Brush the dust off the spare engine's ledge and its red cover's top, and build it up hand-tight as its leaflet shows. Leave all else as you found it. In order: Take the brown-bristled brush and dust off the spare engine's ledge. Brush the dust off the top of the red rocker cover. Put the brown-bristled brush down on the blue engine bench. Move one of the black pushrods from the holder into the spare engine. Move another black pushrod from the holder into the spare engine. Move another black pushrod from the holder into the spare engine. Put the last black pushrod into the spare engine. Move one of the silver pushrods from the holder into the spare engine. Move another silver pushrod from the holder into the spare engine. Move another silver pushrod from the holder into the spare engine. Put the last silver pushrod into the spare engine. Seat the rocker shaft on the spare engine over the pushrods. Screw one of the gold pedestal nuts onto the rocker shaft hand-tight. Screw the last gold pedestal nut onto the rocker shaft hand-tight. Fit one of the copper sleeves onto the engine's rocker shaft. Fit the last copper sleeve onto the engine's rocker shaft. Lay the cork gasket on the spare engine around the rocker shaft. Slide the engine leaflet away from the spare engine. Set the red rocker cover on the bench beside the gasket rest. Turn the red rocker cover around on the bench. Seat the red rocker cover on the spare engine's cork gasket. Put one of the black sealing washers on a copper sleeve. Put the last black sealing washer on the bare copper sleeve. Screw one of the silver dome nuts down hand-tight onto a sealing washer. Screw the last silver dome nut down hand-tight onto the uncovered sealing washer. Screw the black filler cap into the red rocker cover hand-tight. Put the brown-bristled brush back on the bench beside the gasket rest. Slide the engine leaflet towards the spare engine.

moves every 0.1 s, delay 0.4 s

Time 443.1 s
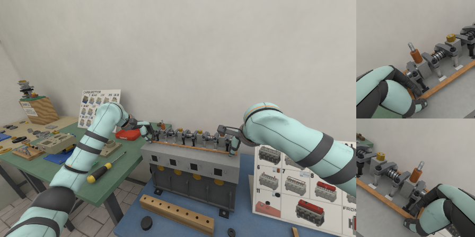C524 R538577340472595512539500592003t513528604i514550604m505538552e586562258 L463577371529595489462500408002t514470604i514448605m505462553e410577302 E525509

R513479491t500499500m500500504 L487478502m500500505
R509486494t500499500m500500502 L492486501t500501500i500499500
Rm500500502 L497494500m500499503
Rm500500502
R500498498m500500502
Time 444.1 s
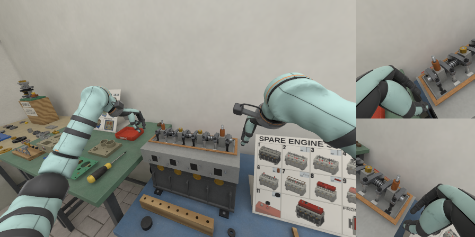C524 R545562335472595512539500592007t512525605i513553606m505536562e592553256 L454562373529595488462500408008t513475605i513446606m505464562e408566304 E525509

R509500541t500505500i500494500
R507500529t500505500
R506499522502501500500t500504499i501495499
R505498521t501508497i502492497m500500498
R504499518t501511496i502490496m500500497
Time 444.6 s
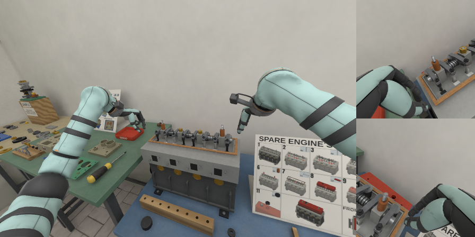C524 R548561352471595511538501592000t513532605i514546606m505536562e581550261 L454563373529595488462500408008t513475605i513446606m505464562e408566304 E525509

R503501508t501513495i502488495
Rt501512496m500500497
Rm500500497
hold
Rm500500497
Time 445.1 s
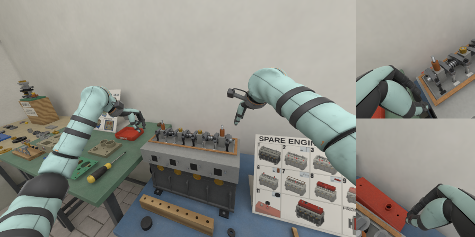C524 R551562364470595511539501592000t512535604i515542605m505537560e560539265 L454562372529595488462500408008t513475605i513446606m505464562e408566304 E525509

hold
Rm500500498
Rm500500498
R500495494e495496499 L500494498
R500482492501500499500m500501498e491485496 L500486497501500500500e495481496
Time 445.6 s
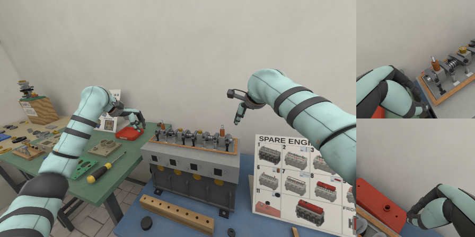C524 R551562365471595512539500592000t512536604i516542605m505537556e557538265 L454562372529595488462500408008t513475605i513446606m505464562e408566304 E525509

R498464488503500498500e493475492 L500477496e491467492
R495448483504500498500e496468489 L499471495501500500500e496463492
R495450482504500499500e496468489 L499474496e500468494
R497459485504500499500e494471490 L500480498e503473496
R498461488503500499500e493470490 L502481501e504474496
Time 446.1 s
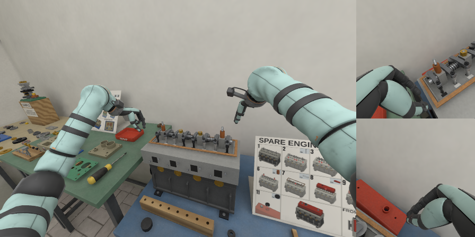C523 R551559365472595513539499592000t512536604i516542605m505537553e555537265 L455561373528595488462500408008t513475605i513446606m505464562e407564303 E525509

R498463488503500499500e494472491 L502483501e505476497
R497464488503500499500e495474491 L501484500e505478497
R497470489e496477492 L501487499500500500500e504480497
R498484491e498487496 L501494499e504487498
hold
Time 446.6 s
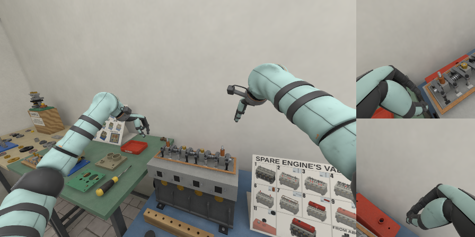C520 R554548368475595520539491591000t512536604i516542605m505538553e557534267 L459564382529595488461500408008t513475605i513446606m505464562e410562309 E525509

R501501497500500500500
hold
hold
L500496497500500500500
B503504498
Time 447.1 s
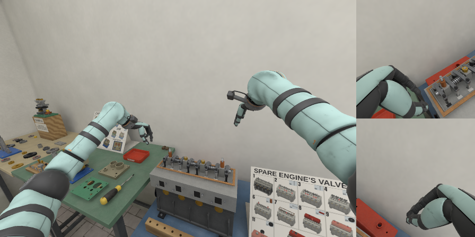C517 R555548371476594522540489591000t512536604i516542605m505538553e557533269 L462570388528595488461500408008t513475605i513446606m505464562e413562313 E525509

B509513494
B516524488
L498503504 B523533484
B529540480
B533546477
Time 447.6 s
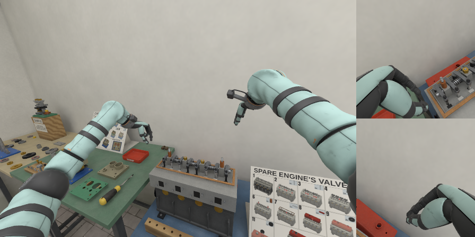C517 R555547371476594523540488591000t512536604i516542605m505538553e557533269 L462569388528595488461500408008t513475605i513446606m505464562e412562313 E525509

B535549476
B536549476
B534547477
B530542479
B525535483
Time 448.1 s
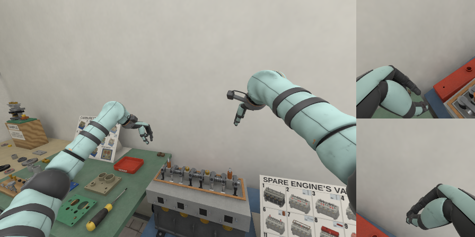C518 R555548371476594522540489591000t512536604i516542605m505538553e558533266 L462570388529595487461500408008t513475605i513446606m505464562e414562308 E525509

B519527487
B512517492
R502498490
hold
hold
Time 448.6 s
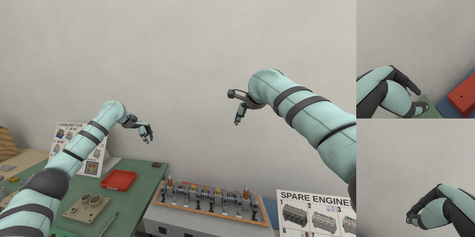C518 R555547370476595522540489591000t512536604i516542605m505538553e559532265 L462570386529595487461500408008t513475605i513446606m505464562e414562308 E525509

hold
hold
hold
hold
hold
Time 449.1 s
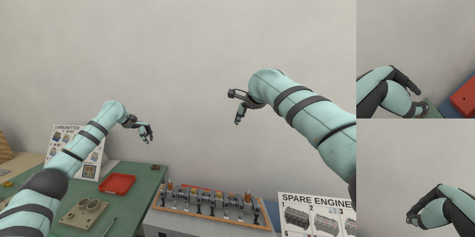C517 R555547371476594523540488591000t512536604i516542605m505538553e557532269 L462569387528595488461500408008t513475605i513446606m505464562e412562313 E525509

hold
hold
E497503
E479516
E450539
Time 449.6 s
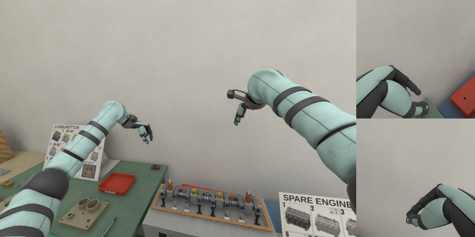C518 R555547371476594522540488591000t512536604i516542605m505538553e557532268 L462569387528595488461500408008t513475605i513446606m505464562e413562312 E525509

E421560
E406572
E412567
E438547
hold
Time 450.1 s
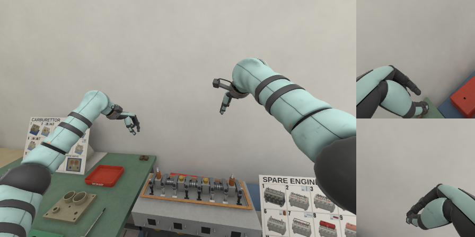C524 R536544376473594519528489595000t512536604i516542605m505538553e551530275 L442567381530595491472500404008t513475605i513446606m505464562e402559301 E517515

hold
hold
hold
hold
hold
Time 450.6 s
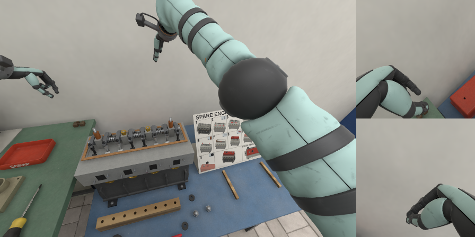C540 R479537381468594509493488599000t512536604i516542605m505538553e529522292 L389559353531595502508500400008t513475605i513446606m505464562e381551263 E496531

R512506497499499500500 L507500489500501502500
R523513497499498500500 L514502479500503504500
R530521491498497500500 L521503471500505507500
R533529481497495500500 L526504461500507509500
R531533471496495500500 L528505455500508509500
R528534466496495500500 L528505454500508510500
R522538469496495500500 L528506456499508510500
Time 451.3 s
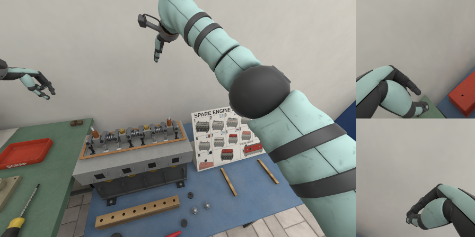C540 R482539381469595507490489599000t512536604i516542605m505538553e540529299 L391560348528596502507500400008t513475605i513446606m505464562e378552258 E496531

R516544476495495499500 L528507457499508509500
R510548481495495499500 L523506464499506507500e495489479
R505549482496495500500 L517504473499504505500e498493488
R503541487497496500500 L510501484499503503500
R502529491 L504499493
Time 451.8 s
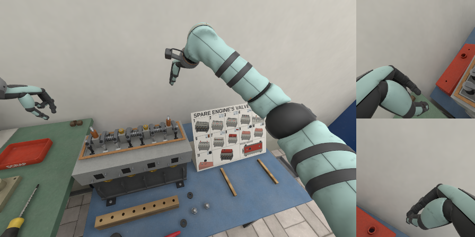C540 R497559367469595500482494598000t512536604i516542605m505538553e568551303 L404564325509600501493502400008t513475605i513446606m505464562e369548239 E496531

R501518494
R501505498
hold
hold
hold
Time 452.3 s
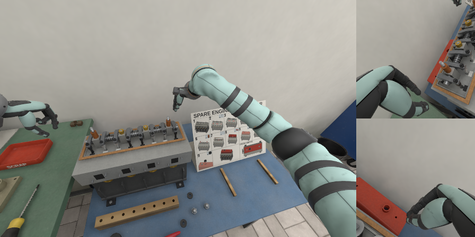C540 R499583359470595493475499597000t512536604i516542605m505538553e576567300 L411567313499600501486500401008t513475605i513446606m505464562e368544231 E496531

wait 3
R502498499
hold
hold
R500507500
R499516501499500500500
R500518501
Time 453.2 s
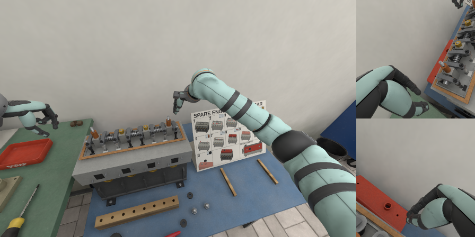C540 R499584359470595493475500597000t512536604i516542605m505538553e577568299 L412567313500600500486500401008t513475605i513446606m505464562e368544231 E496531

R500515499
R501511498
R502506497
R502502496
R502500495
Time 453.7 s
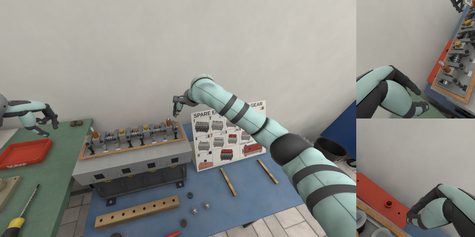C540 R499590360470595492475501597000t512536604i516542605m505538553e576571299 L412567313500600500486500401008t513475605i513446606m505464562e368544231 E496531

R502499495
R502498496
R502498495
R502498495
R502498496
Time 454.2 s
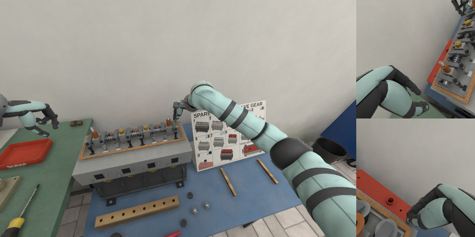C540 R499594359470595492475500597000t512536604i516542605m505538553e577573298 L412567313500600500486500401008t513475605i513446606m505464562e368544231 E496531

R502498497
R503495501
R505490503
R510482502
R514476497
